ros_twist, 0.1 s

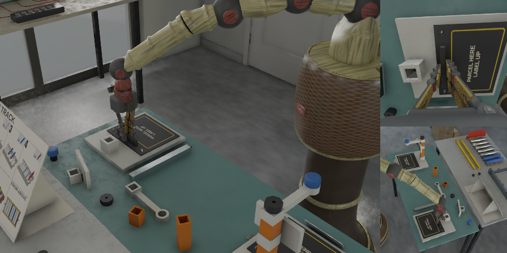R 823 -183 48, -1 0 -100, -90 -45 1, 13. Base. Camera 1010 1295 1050, -24 -80 -55, -96 28 1

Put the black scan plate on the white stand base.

twist: {linear: {x: 0.000, y: 0.000, z: 0.000}, angular: {x: 0.00, y: 0.00, z: 0.00}}
gripper: {position: 0.032}
cmd_vel: {linear: {x: 0.000, y: 0.000}, angular: {z: 0.00}}
